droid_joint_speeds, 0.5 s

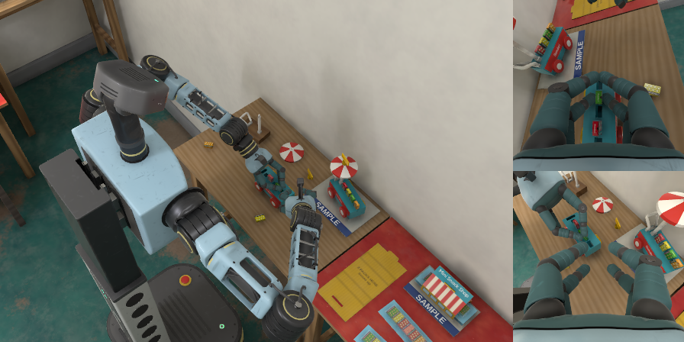R joints 4 83 -29 130 84 -27 68, 422 -182 153, 44 63 -64, 82 -57 0, 26, tips 19 -21 131, 19 21 131, -19 21 131, -19 -21 131. L joints 66 32 -99 101 68 -22 65, 440 -81 89, 19 -76 -63, -96 0 -28, 0, tips 19 7 130, 19 -6 130, -19 -10 131, -19 12 131. Torso joints 719. Base. Camera -230 -840 1578, 35 46 -81, 78 -63 -2

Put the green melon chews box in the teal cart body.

[0.00, 0.00, 0.00, 0.00, 0.00, 0.00, 0.01, 0.77, 0.000, 0.000, 0.000, 0.000, 0.000, 0.000, 0.000, 0.000, 0.000, 0.000, 0.000, 0.000, 0.13, -0.27, 0.04, -0.40, 0.74, -0.47, -0.22, 1.00, 0.000, 0.000, 0.000, 0.000, 0.000, 0.000, 0.000, 0.000, 0.000, 0.000, 0.000, 0.000, -0.001, 0.000, 0.000, 0.000]
